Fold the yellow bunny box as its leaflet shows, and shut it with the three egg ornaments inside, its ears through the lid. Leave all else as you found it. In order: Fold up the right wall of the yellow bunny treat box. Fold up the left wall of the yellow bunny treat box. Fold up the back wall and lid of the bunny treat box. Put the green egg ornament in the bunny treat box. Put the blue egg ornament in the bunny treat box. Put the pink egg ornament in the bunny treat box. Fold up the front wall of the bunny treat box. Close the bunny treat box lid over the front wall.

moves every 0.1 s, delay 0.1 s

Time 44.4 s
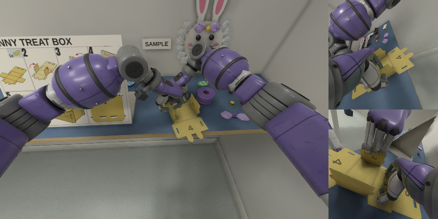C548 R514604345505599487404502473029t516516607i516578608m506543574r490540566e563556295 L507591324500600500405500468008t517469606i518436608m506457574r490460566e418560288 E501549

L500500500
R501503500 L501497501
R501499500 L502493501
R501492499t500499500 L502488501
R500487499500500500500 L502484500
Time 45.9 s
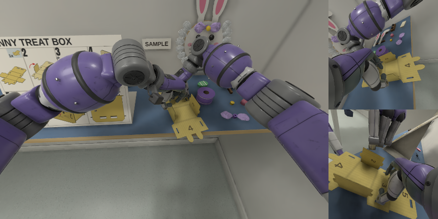C548 R514600345505599487404502473029t516516607i516578608m506543574r490540566e564555295 L510582322503599511428510431008t517469606i518436608m506457574r490460566e419560288 E501549

L505494496507472496500
L505494496507472496500e524505508
L506495497507472496500e530505509
L506494497506471496500e536504510
L506495496506471497500e540504509
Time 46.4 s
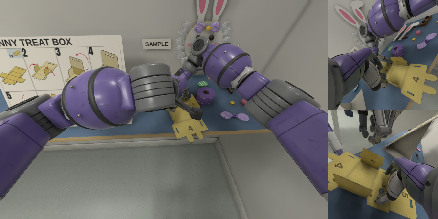C548 R514600345505599487404502473029t516516607i516578608m506543574r490540566e564555295 L512580322503597524466523409008t517469606i518436608m506457574r490460566e429562291 E501549

L507494496506473497500e538489513
L508495496505477497500e528452521
L505497498504481498500e521424522
L501496499504483499500e521427514
L500498499502490499500e515460505
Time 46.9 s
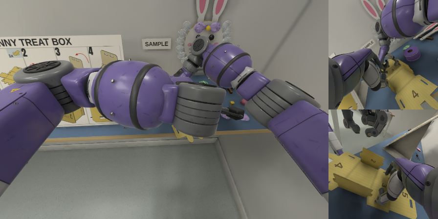C549 R514600345505599487404502473029t516516607i516578608m506543574r490540566e564555295 L515577320495594534511534407008t517469606i518436608m506457574r490460566e447539301 E501549

L500499500
hold
hold
Lt501500500i500499501
Lt515493503i499491505m500500505r500500502
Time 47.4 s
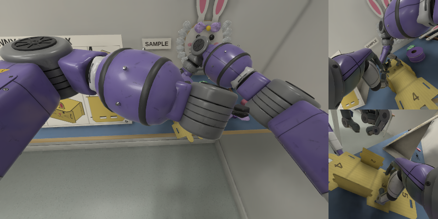C549 R514600345505599487404502473029t516516607i516578608m506543574r490540566e564555295 L515576320495594534514534407008t517469606i518436608m506457574r490460566e448536301 E501549

Lt536477499i498462510m498485536r500499519
Lt544460487i504440501m497439551r497470549
Lt531448474i506440486m498397521r493418542
Lt503448467i508464483m500413493r493400508
Lt492466476i507485489m501456480r496429481
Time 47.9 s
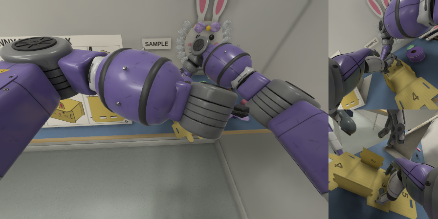C548 R514600345505599487404502473029t516516607i516578608m506543574r490540566e564555295 L515576320495594534514534407034t568413585i522365605m503362615r483383618e448536301 E501549

Lt492485487i504496497r499473481
Lt495499501i498511510m500508506r500497496
Lt496515510i491541525m499546518r501527517
Lt489530514i492573524m501590499r505578513
Lt478541508i496572511m502587460r507595475
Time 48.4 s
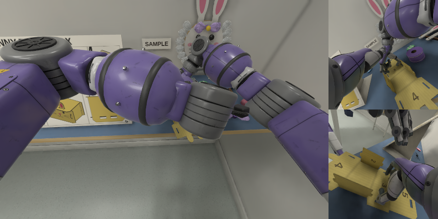C548 R514600345505599487404502473029t516516607i516578608m506543574r490540566e564555295 L515576320495594534514534407005t555406582i519388621m503385624r483376613e448536301 E501549

Lt469542497i500549499r506566448
Lt478528494i501521496m501513472r503523460
Lt488515495i500506498m501502493
Lt495504498i500504499m501501494r500500494
R499499503501502500500 L502501501501500501500t496503499
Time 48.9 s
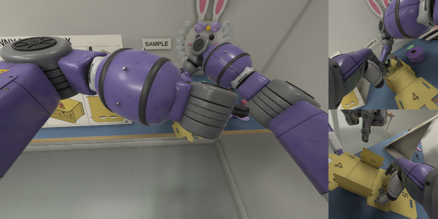C548 R514600345505599487404502473029t516516607i516578608m506543574r490540566e564555295 L515576320495594534514534407000t524454581i517451625m506456578r490460570e448536301 E501549

R496494516504510500500 L509505503504500501500m500500497e514493500
R493489529508519500500 L516509506508500501500e523491500
R492488534509524500500 L520511507510500501500e526495500
R493490533508527499500 L519514508511500501500
R495495526505528498500e507496500 L513518508508500501500
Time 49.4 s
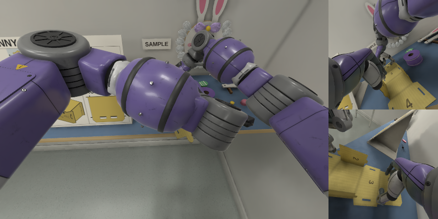C548 R511597357504600496400504501029t516516607i516578608m506543574r490540566e564553296 L521580323493589545513545412000t521456581i517452625m506456574r490460566e456534301 E501549

R497499519502529498500e509498498 L506522508506500501500
R499502515500530498500e508500498 L500524508504500501500
R500504514499530498500e506500498 L498525508503500500500
R500504513499529498500 L497524507502500500500
R500503514499529498500 L498521506502500500500e497517499
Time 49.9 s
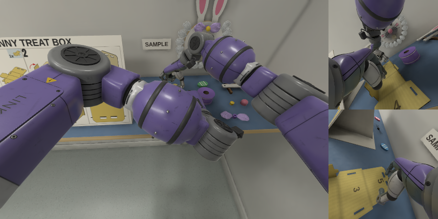C548 R510597366506600494415508552029t516516607i516578608m506543574r490540566e567552296 L523592328491585552513553416000t521456581i517452625m506456574r490460566e462540300 E501549

R500503514499530498500 L499512504
R500504513499529498500 L499505501
R500503512500527498500
R500503511500524498500
R500501507500514499500
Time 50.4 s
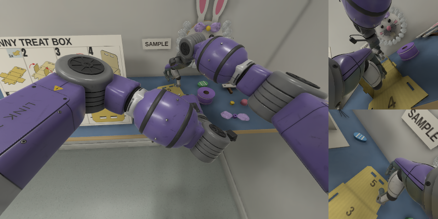C548 R510599373505599490452512587029t516516607i516578608m506543574r490540566e564550297 L523596329491584554513554417000t521456581i517452625m506456574r490460566e461544300 E501549

hold
hold
R500501499500500500500 L500501500
R500507500 L500504501
R499512500 L499509501500501500500
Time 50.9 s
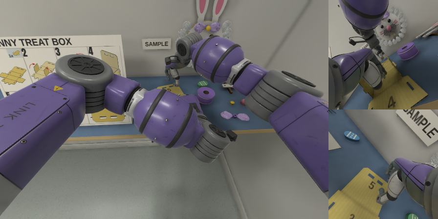C548 R510599374505599489459512590029t516516607i516578608m506543574r490540566e562550297 L522597329491584554513554417000t521456581i517452625m506456574r490460566e461544300 E501549

R499513500 L500510500
R500510500 L500509500
R500507499 L500508500
R500504498 L500507500
R501502497 L500504500
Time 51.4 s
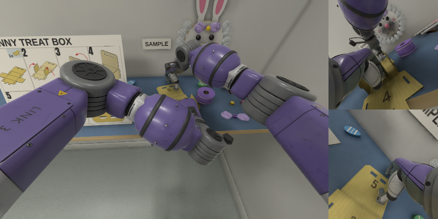C548 R510604374505599489459512590029t516516607i516578607m506543574r490540566e561553297 L522601329492584554512554417000t521456581i517452625m506456574r490460566e461547300 E501549

R502502495
R503501494 L500503500500500500500
R503501494
R501500496i499500501
R501499498i500498500 Li500502499
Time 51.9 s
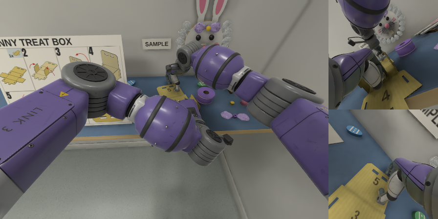C548 R511604372505599490459511590030t516516607i516580608m506543574r490540566e565554296 L523601329492584554512555417000t521456581i517451625m506456574r490460566e462548299 E501549

R501497499500501500500i500496500
R501494499
R500491499500501500500i501495499
R500488498500502500500i501494499e505492500 Li501504499
R501485496501502500500
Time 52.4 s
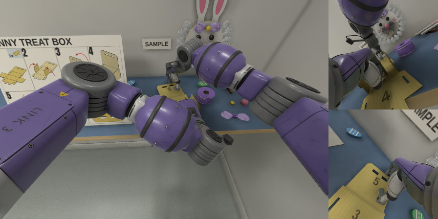C548 R511601371504599490460511591031t516516607i515581608m506543574r490540566e566553296 L523601329492584554512555417000t521456581i517451625m506456574r490460566e462548299 E501549

R502483493502503501500i501493499
R503481490502503501500 Li500501500
R504480487501504501500i501492498
R505480483501504501500 L499503501
R506483480502504500500i501491498
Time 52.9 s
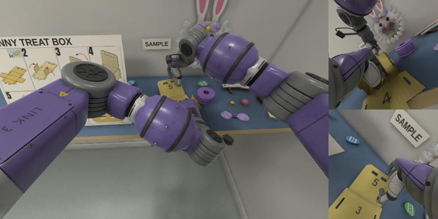C548 R512591367502600493466507594030t516516607i516579608m506543574r490540566e572549295 L523601329492584554512555417000t521456581i518455624m506456574r490460566e462548299 E501549

R507486478502502500500
R507490476501501500500 Li499498501
R508495474500500501500
R508499474500500500500e522500489 Li499497501
R505504482i500496502 Li499496501
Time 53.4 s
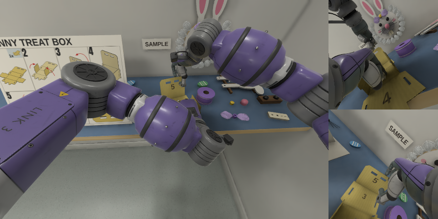C548 R516583355500600499469501595027t516516607i517574604m506543574r490540566e585548290 L523601329492584554512555417000t521456581i518454624m506456574r490460566e461548300 E501549

Ri499499503
Ri499501504
Ri499503505 Li499495502
R499508498t500504499i499499504 Li499494502
R501509493t501507499i500497503
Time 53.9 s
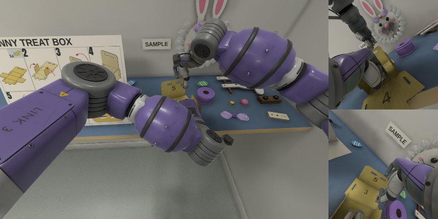C548 R517582353500600499469501595026t516516607i517572605m506543574r490540566e586548290 L523601329492584554512555417000t521456581i517451625m506456574r490460566e462548300 E501549

R503509489497499499500 Li500499500
R502510490498500499500i500498503
R500510494499501500500i499499504
R499511496500502500500t500503500i499499504 Li499497501
R500506500502502500500t500504500i499502501
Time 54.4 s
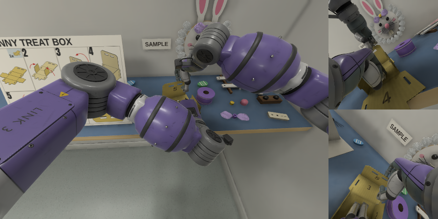C548 R518585349500600498470502595016t517524606i517567607m506543574r490540566e589549288 L523601329492584554512555417000t521456581i517452624m506456574r490460566e462548300 E501549

R500502500501502500500t501504500i500502500 Li499497501
R500501502500502500500t501504500
R499501503500503500500t500504500
R500501503500503500500t500503500 Li499499500
R500501503500502500500t500502500
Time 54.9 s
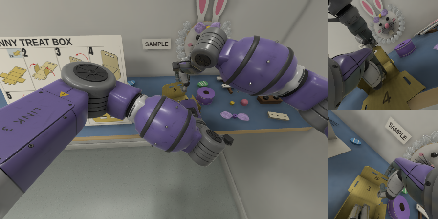C548 R518585350500600500474500597011t517530606i517568608m506543574r490540566e589550288 L523601329492584554512555417000t521456581i517451625m506456574r490460566e462548299 E501549

R500501503500502500500t500502500
R499501504 Li499497501
R500501504t500502500
R500501505 Li499498501
R500501504 Li500501500
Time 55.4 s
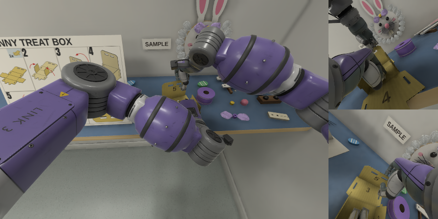C548 R517585352500600500476500597008t517532606i517568608m506543574r490540566e587550289 L523601329492584554512555417000t521456581i517449625m506456574r490460566e462548299 E501549

Rt500499499i500497499r500500499 Li500503499
R500501501t501503498i501493498m500500498r500500497
Rt501507496i502490496m500500497 Li500503499
Rt501508496i502490496m500500497r500500497
Rt500507497i501492497m500500497r500500497 Li500503499
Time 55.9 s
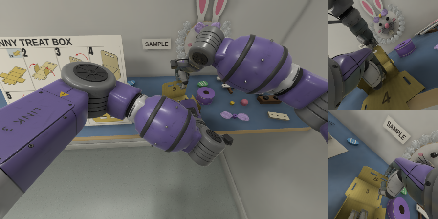C548 R517585353500600500477500597000t518537603i519561605m506543571r490540564e587550289 L523601329492584554512555417000t521456581i517450625m506456574r490460566e462548299 E501549

Rt500505499m500500497r500500497
Rt500504499i500496499m500500497r500500497 Li500503499
Rt501504499i501495499m500500497r500500497 Li500504499
R500500501t501504499i501494499m500500497
R499496502t500505499i501494499m500500497r500501498 L500503500
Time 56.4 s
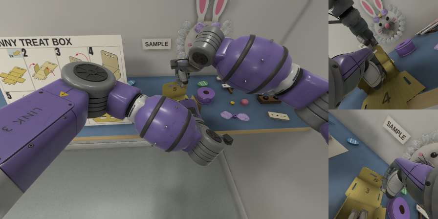C548 R517585353500600500477500597000t519543602i519556604m506543566r490540559e587550289 L523601329492584554512555417000t521456581i517451625m506456574r490460566e461548299 E501549

R499491502t500506498i501493498m500501498 L500504500
R500486501t501507497i501492497r500501499
R501483498t501508496m500502499r500501499 Li501504498
R503481492501500500500
R505482486503501501500i502491495r499501499e512491495 Li501505498
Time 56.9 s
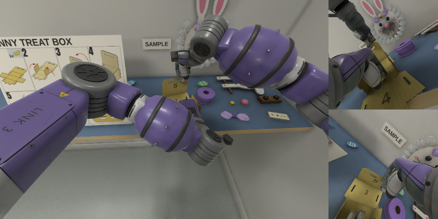C548 R517579352500600500477500597000t518543604i519555606m506545563r490542557e586547289 L523601329492583555512555417000t521456581i517451625m506456574r490460566e462548299 E501549

R506484481505500501500t501509496r499501499 Li501506498
R508487477507500501500
R509492474509500502500 Li501507497
R509496473510500503500 Li501508497
R509499473511500503500
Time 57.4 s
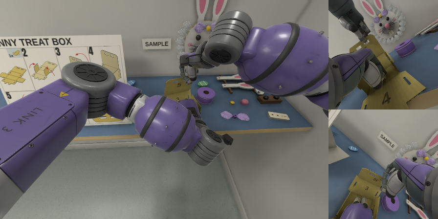C548 R521572341497599514477486596000t518543605i521555607m506545563r489543556e595546284 L523601329492583555512555418000t521456581i517451625m506456574r490460566e462548299 E501549

R508502475510500502500 Li501508497
R506503479508500502500 Li501508497
R505503483506500501500 Li502509496
R504502486503499501500t502510493 Li502510496
R504501488502499501500e508497491
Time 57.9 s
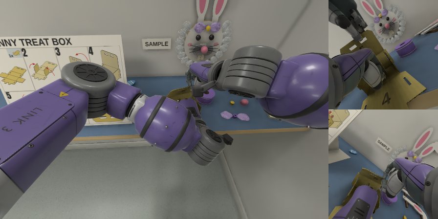C548 R525573331493595529478470593000t518543605i521555606m506545563r489543556e605550275 L522601330492583555512555418000t521456581i517452624m506456574r490460566e461548299 E501549

R503500490 Li501510496
R502500493501500500500 L500505499i501510495
R501501496 Li502509496
hold
Li502511495
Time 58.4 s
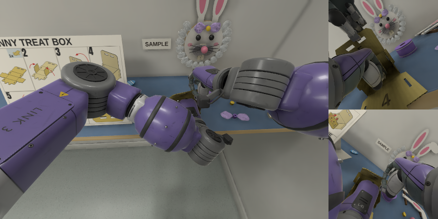C548 R526573327492595531478468592000t518543605i521555606m506545563r489543556e608549272 L522601330492583555512555418000t521456581i518454624m506456574r490460566e461548299 E501549

hold
R499500501t501507495i500493496 Li500510495
R498499503498500499500t501502499i500498499 Li501512494
R497498507496501499500t500499500i500501500 Li501510495
R496495513492501498500t500499500
R494494519488500497500t500498500i500502500 Li501511495
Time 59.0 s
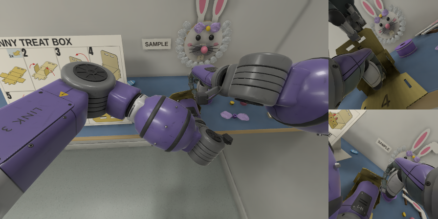C548 R525573328493596529479470593000t518542606i520556606m506545563r489543556e607549273 L522601330492583555513556418000t521456581i519455623m506456574r490460566e461548300 E501549

R493492525484500496500t500498500i500503501
R493494528483500496500t500492501i500507501m500499502r500499502 Li499511494
R492495529482500496500t499487499i498512501m500498506r500499505 Li501509495
R491499529482500496500t499482499i498511500m500498507r501499505 Li502507496
R491503528483500496500t499484500i497506500m500499507r501499506
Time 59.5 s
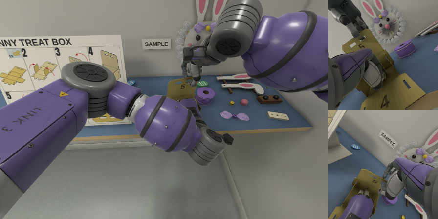C548 R522570340501600498478503597010t518530606i519566607m506544567r489542559e591542288 L523601330493583555512555418000t521456581i518458622m506456574r490460566e462548300 E501549

R492506526484500496500t499489500m500500505r500499505
R493507521487501497500m500501504r500499504
R496505513492501498500t500498499 L498505498
R502499497503500500500t501500498m500500501e507498497 L499500495
R506492483512500502500t501502498r500500501e528500487 L500491492498501501500
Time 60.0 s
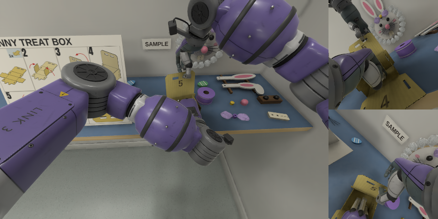C548 R518572349505597475479526594025t517517606i517570607m506544574r490540565e579539294 L523601329493583555512555418000t521456581i518458622m506456574r490460566e462548299 E501549

R507487480512500503500t501504500 L503476489496501500500
R506485483508500502500t500504500 L502463487494500499500i498495503e497478503
R505485486506500502500t499504501 L498456486491500499500i498490505
R510485488506500502500 L492455484487500499500i498491504e485473503
R522488492504498501500 L478463482482500498500i499494502e470467502
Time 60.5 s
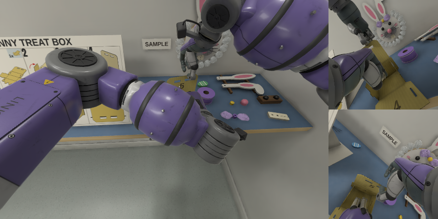C549 R522565341502600493478507597019t517523606i517570607m506543574r490540566e592538287 L523585322494589545512545412000t521456581i518456623m506456574r490460566e458537301 E501549

R535491496503497501500 L465473479479500498500e458459499
R544495500502496501500 L458481479478500498500i500499500e449455494
R548496502502496501500 L461485481480500498500i500501500
R547496502502496500500 L477491488487499498500i500502500e470476491
R541496502502497500500 L491497496i500501500e488484495
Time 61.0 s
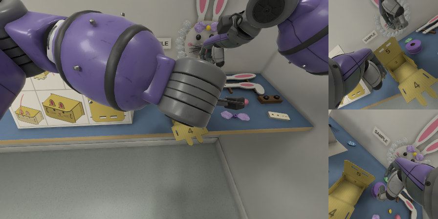C548 R539561340500600498473502596018t517524607i517570607m506543574r490540566e604538277 L507573312498599515513516402000t521456581i517452624m506456574r490460566e439522299 E501549

R525498502501498500500 L499500500i500499500e500491498
hold
hold
R499501500 Li500498501
Ri500500501 Li500498501
